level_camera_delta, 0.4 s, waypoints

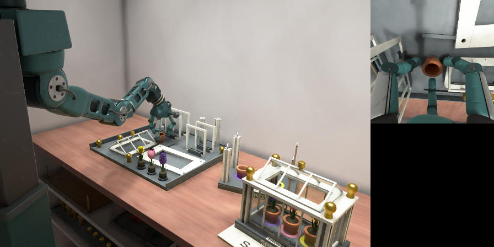R -102 521 1305, -3 100 8, -93 0 -37, 56, tips 0 -36 153, 31 18 152, -31 18 153. Base. Camera 573, 1 34 94, 100 -2 0

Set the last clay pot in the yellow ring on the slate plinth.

R500504500501500501499t500501500i500501500m500500500 B500500501
